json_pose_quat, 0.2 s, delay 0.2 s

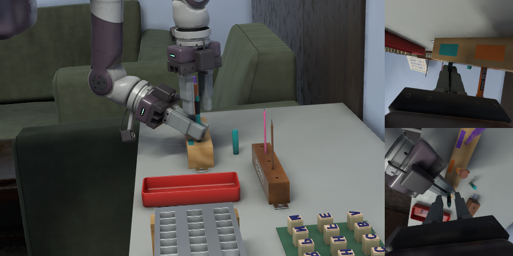R 436 -105 120, 0 0 -100, 94 35 0, 30. L 437 -105 69, 72 -55 -43, 61 79 0, 9. Base. Camera 165 -1286 466, 20 93 -31, 97 -23 -6
{"right": {"position": [0.436, -0.105, 0.120], "rotation": [0.001, 0.572, 0.820, 0.000], "gripper": 0.030}, "left": {"position": [0.437, -0.105, 0.069], "rotation": [0.507, 0.272, 0.800, -0.173], "gripper": 0.009}, "base": [0.000, 0.000, 0.000]}

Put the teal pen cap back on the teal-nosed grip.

{"right": {"position": [0.437, -0.103, 0.145], "rotation": [0.002, 0.572, 0.820, 0.000]}, "left": {"position": [0.436, -0.105, 0.068], "rotation": [0.506, 0.272, 0.800, -0.174], "gripper": 0.000}}
